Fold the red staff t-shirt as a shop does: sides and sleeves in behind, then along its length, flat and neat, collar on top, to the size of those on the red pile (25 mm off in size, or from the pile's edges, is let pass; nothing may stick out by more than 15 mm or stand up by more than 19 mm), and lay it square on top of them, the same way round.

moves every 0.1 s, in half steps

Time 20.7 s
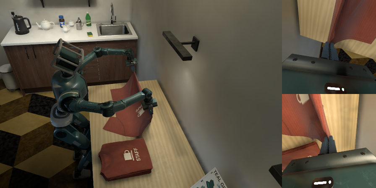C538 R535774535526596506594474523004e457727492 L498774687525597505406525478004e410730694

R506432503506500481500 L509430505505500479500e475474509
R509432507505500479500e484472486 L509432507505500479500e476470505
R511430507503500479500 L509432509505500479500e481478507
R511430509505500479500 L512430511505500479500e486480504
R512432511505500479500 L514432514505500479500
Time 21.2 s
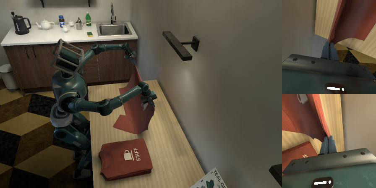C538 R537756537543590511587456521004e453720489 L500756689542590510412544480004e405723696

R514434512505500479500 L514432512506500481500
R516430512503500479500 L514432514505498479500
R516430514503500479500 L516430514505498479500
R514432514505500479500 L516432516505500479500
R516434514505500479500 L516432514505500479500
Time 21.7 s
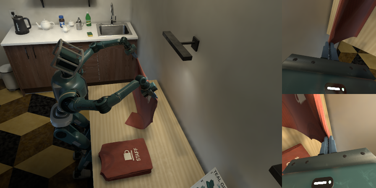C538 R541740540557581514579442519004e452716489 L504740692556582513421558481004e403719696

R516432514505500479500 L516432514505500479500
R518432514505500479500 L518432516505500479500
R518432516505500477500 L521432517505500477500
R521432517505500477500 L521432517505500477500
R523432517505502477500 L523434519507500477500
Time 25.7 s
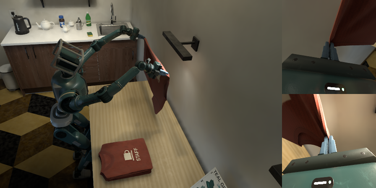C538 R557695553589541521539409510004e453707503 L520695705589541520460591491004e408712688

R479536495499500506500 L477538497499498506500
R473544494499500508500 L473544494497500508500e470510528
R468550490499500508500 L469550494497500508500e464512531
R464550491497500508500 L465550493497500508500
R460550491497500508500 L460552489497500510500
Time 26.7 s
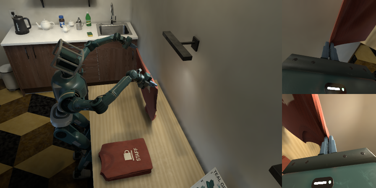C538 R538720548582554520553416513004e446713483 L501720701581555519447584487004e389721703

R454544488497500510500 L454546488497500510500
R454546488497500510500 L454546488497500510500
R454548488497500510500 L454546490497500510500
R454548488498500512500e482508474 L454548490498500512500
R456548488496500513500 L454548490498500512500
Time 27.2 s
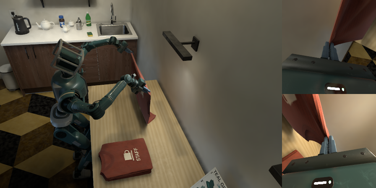C538 R526732545576562519560422514004e442716476 L489732698576563518439578486004e380726708

R456546490496500513500 L454548490498500512500
R454550490498500512500 L454548490496500513500
R456550488498500512500 L454548488496500513500
R456550488498500512500 L454548488498500512500
R456548490496500513500 L456548490498500512500
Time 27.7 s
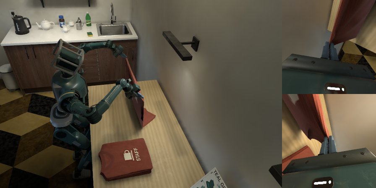C538 R514745542569570517568429516004e438720470 L477745695569571516431571484004e373731711

R460544491495500511500 L460546491498500512500e473510506
R464540491497500510500 L464540491497500510500
R473530494499500508500 L473528494497500508500
R481522494499500506500 L479520497
L490510499
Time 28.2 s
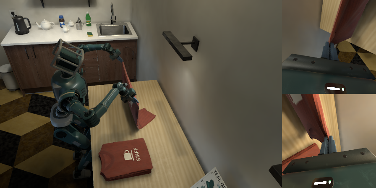C538 R506754541563576516574435518004e436723466 L469754693563576514426565482004e367733712

L496504499500500502500
R500500500 L500500500
hold
hold
hold
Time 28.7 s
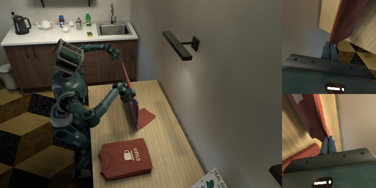C538 R505754541563576515574435518004e436724466 L468754693563577514425564482004e367734712

hold
hold
hold
hold
hold
hold
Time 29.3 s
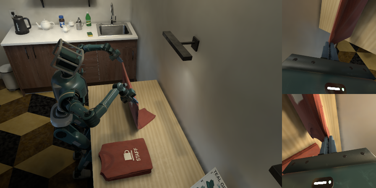C538 R505754541563576515574435518004e436724466 L468754693563577514425564482004e367734712

hold
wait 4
B494500500
B481500500
B465500500
B456500501
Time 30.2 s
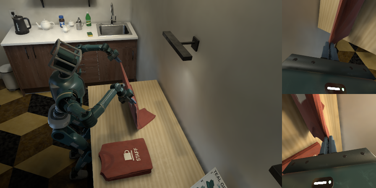C538 R499755539563576515574436518004e429724465 L462755691562577514425564482004e360734710

B455500501
B465500500
B482500500
hold
hold
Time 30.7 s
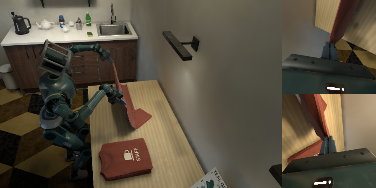C538 R484754536563576516574435518004e415724461 L446754688563576515426564482004e345734707

hold
hold
hold
hold
hold
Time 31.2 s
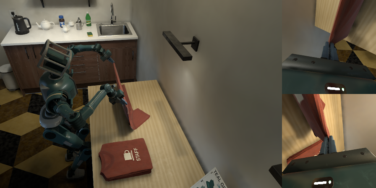C538 R485754536563576516574435518004e416724461 L447754688563577515425564482004e346734707

hold
hold
hold
R492510497 L492510497500500502500
R483520496499500504500 L483520494499500504500
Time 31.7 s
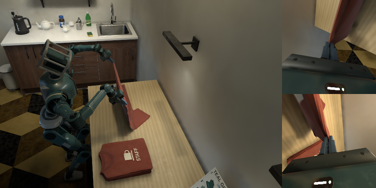C538 R484755536563576516574435518004e415724461 L447755688562577515425564482004e346734707

R475528493497500506500 L473528494499500506500
R468534490497500508500 L469534492497500508500
R464542489497500510500 L464542491497500510500
R462544489497500510500 L462544491497500510500
R462546491497500510500 L460546491497500510500
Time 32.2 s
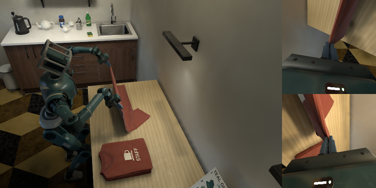C538 R476765533557581514579441519004e413728458 L438764686557581513421558481004e340738707

R460546489497500510500 L460546491498500512500
R460548489498500512500 L460548491498500512500
R462548489498500512500 L462548489498500512500
R464548491496500513500 L462548491497500510500
R464546491495500511500 L462546491497500510500
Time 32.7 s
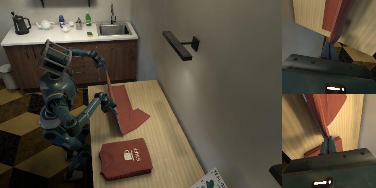C538 R466777531548587512584450521004e410732455 L428777683548587511415550480004e334742707

R462548491497500510500 L462546491498500512500
R462548491498500512500e491508493 L462546491498500512500
R464548491498500512500 L462548491498500512500
R464548491496500513500 L463550493496500513500
R464550491496500513500 L464548491496500513500
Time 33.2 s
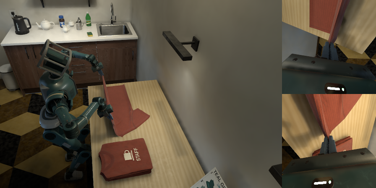C538 R456789529539591510589460522004e408735453 L418789681539592509411540479004e329745707

R464550491498500512500 L464548491498500512500
R464548491497500510500 L464548491498500512500
R464548491495500511500 L463548493497500510500
R464548491495500511500 L463548493497500510500
R464548491497500510500 L464548491497500510500
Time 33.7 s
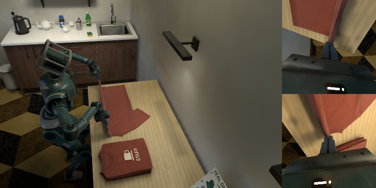C538 R447801527531595507592468523003e407739452 L410801679530595507407531478004e324747706

R464550491497500510500 L466548490497498510500
R469550492497500510500 L467548492497500510500
R469550492497500510500 L465548493497500510500
R466548490499500508500 L465548493499500508500
R462548491499500508500 L462546491499500508500
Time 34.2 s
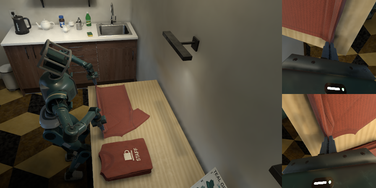C538 R438815524521598506595478523003e406743451 L400815676521598505405521477004e321747705

R460544489497500508500 L462544491497500508500e487508494
R462538489497500508500 L462538491497500508500e485508494
R464530491497500506500 L464528491499500506500e483508492
R471522492499500506500 L469520492499500506500
R479516495499500504500e492512497 L479514495e494502497
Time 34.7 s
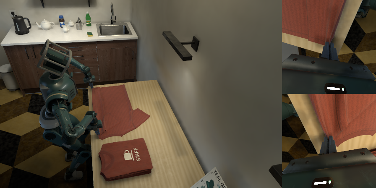C538 R429824522516599504596484524003e405746450 L391823674515599503404516477004e317749704

L488508498
L496502501500500502500
R500500500500500502500
hold
hold
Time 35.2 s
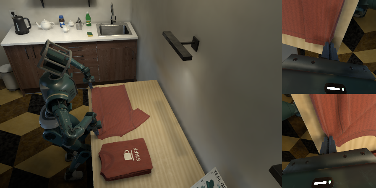C538 R427825521514599504596486524003e404747450 L389825674514599503404514477004e317749704

hold
R500498500499500504515 L500500500499500506514
R498496500497500510526 L500498500497500510526
R500494500498500512500 L502494500498500512500
R500494500497500510500 L500494500497500510500
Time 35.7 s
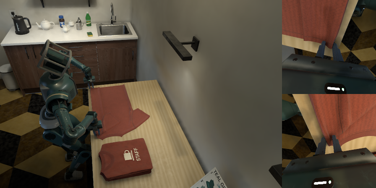C538 R427825521508600502597492524027e405746451 L389824674508600502403508477029e320749705

R500492500497500508500 L500494500497500510500
R498488502497500508500 L500490500497500508500
R500470500499500508500 L500470500499500506500
R500450498499500506500 L500450500499500506500
R504444501498500512500 L504444501498500512500
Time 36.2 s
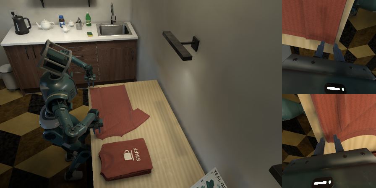C538 R427818521501600501597499524029e406745451 L389818674501600500403501477030e322748705

R511448507496500519506 L513448504496500519506
R532450514 L527450506
R551448521500500502504 L540450509498500502508
R565454530499500496500 L548458510499500496500
R573464534501500496503 L550466511501500496500e537484503
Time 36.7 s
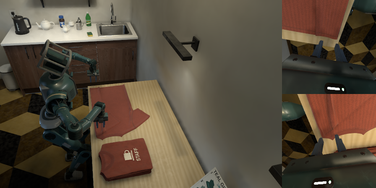C538 R435806524494600499597506524039e414740456 L395805675493600498403493477039e332746707

R578472536501500496500 L550474513501500496500e538482501
R577476534501500496500 L550478511501500496505e535482503
R578480536 L550482511e539486503
R578484536501500496504 L550484511501500496500e540484499
R578488538 L550488511
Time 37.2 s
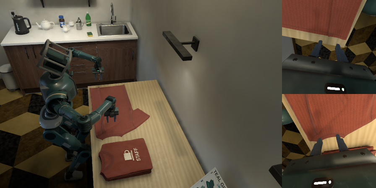C538 R457799535497600500597503524046e426735468 L410799679497600499403497477044e342741708

R578490538 L548490512499500496504
R578492538499500496500e538488555 L548492512
R578494536501500496504 L548494512502500498500
R573494532 L546496510502500498500
R564498528 L540498509
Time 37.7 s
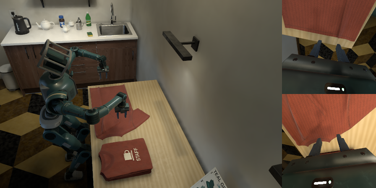C538 R476797543499600500597501524050e436733482 L421797681499600500403499477048e352738707

R550498524500500498500 L531498508500500498500
R532500516 L521500505500500498505
R515500508
R506500501 L502500500
L500500500502500500497
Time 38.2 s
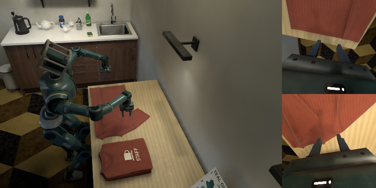C538 R485797548500600500597500524050e439734489 L427797683500600499403500477053e356738706

L500500500
L500500500500500500500
hold
hold
B504502500
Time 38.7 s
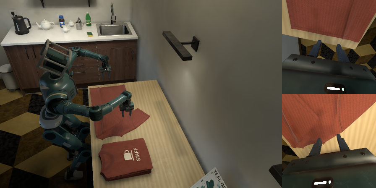C538 R485797548500600500597500524050e439734489 L427797683500600500403500477050e356738706

B515508500
B529516500
R503502504500500500500 B539523500
R503502504 B542525500
L500500500 B538522500
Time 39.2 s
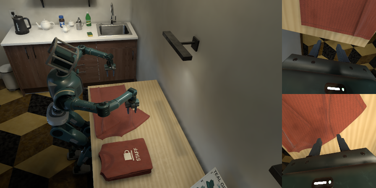C538 R498797559500600500597500524050e451734500 L440797695500600500403500477050e368738718

B527515500
B512507500
hold
hold
hold
